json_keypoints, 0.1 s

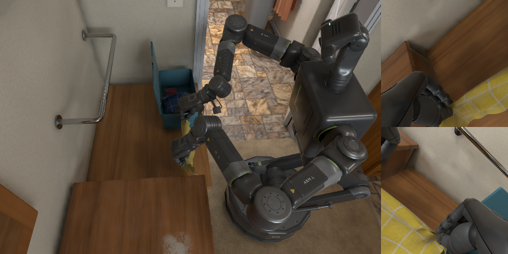R 554 -55 174, 21 2 -98, 97 9 21, 0, tips 14 38 125, 22 48 125, 3 49 126, -13 47 122, -28 49 110. L 546 132 175, -16 0 -99, -99 -5 16, 0, tips 15 -37 125, 22 -51 126, 3 -49 126, -13 -47 122, -28 -49 109. Base. Camera 544 628 1021, -2 -60 -80, -100 -1 3
{"right": {"points": [529.7, -56.4, 291.4, 544.7, -55.5, 171.9, 564.2, -53.7, 176.0], "thumb": [13.9, 37.7, 124.5], "index": [21.7, 48.5, 125.1], "middle": [3.5, 49.2, 125.5], "ring": [-12.7, 47.0, 122.0], "little": [-28.0, 48.6, 109.7]}, "left": {"points": [565.0, 133.0, 293.3, 536.2, 131.9, 176.4, 555.9, 133.0, 173.3], "thumb": [14.5, -36.8, 125.2], "index": [22.2, -51.1, 125.7], "middle": [3.3, -48.9, 126.3], "ring": [-12.7, -47.1, 121.5], "little": [-27.9, -48.7, 109.4]}, "base": [0.0, 0.0, 0.000]}

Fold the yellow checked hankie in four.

{"right": {"points": [479.9, -58.8, 293.0, 494.8, -57.6, 173.5, 514.5, -55.8, 177.7], "thumb": [17.9, 65.4, 112.7], "index": [19.5, 33.6, 118.4], "middle": [5.1, 41.9, 121.6], "ring": [-12.7, 47.9, 122.0]}, "left": {"points": [515.6, 130.1, 295.0, 487.0, 129.0, 178.0, 506.7, 130.0, 174.9], "thumb": [18.4, -66.6, 112.6], "index": [19.6, -36.0, 118.9], "middle": [4.7, -39.5, 121.3], "ring": [-12.7, -47.9, 121.5], "little": [-27.6, -49.5, 109.4]}, "base": [0.2, 0.0, 0.000]}
